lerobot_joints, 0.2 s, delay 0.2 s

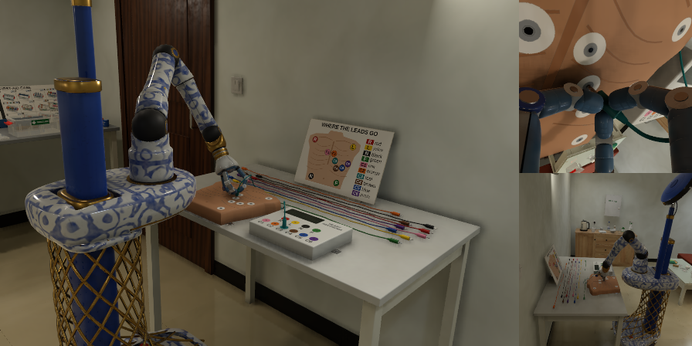R joints -48 48 -36 128 -19 24 128, 394 -54 68, 0 -59 -81, -1 -81 59, 9, tips 0 -11 130, 11 6 132, -13 6 132. Torso joints 591. Base. Camera -717 -1221 614, 70 66 -28, 69 -72 3
{"j1.pos": -48.0, "j2.pos": 48.5, "j3.pos": -36.2, "j4.pos": 127.8, "j5.pos": -18.6, "j6.pos": 24.0, "j7.pos": 127.7, "grip.pos": 7, "thumb_x.pos": 0.0, "thumb_y.pos": -11.2, "thumb_z.pos": 130.0, "index_x.pos": 11.3, "index_y.pos": 5.6, "index_z.pos": 132.4, "middle_x.pos": -12.8, "middle_y.pos": 5.6, "middle_z.pos": 132.4, "t1.pos": 590.7, "forward.pos": 0.0, "left.pos": 0.0, "turn_left.pos": 0.0}

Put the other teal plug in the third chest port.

{"j1.pos": -45.7, "j2.pos": 46.7, "j3.pos": -35.0, "j4.pos": 128.4, "j5.pos": -18.3, "j6.pos": 22.7, "j7.pos": 126.0, "grip.pos": 0, "thumb_x.pos": 0.0, "thumb_y.pos": -10.3, "thumb_z.pos": 130.1, "index_x.pos": 3.3, "index_y.pos": 3.6, "index_z.pos": 127.5, "middle_x.pos": -3.9, "middle_y.pos": 3.6, "middle_z.pos": 127.5, "t1.pos": 590.7, "forward.pos": 0.0, "left.pos": 0.2, "turn_left.pos": 0.0}
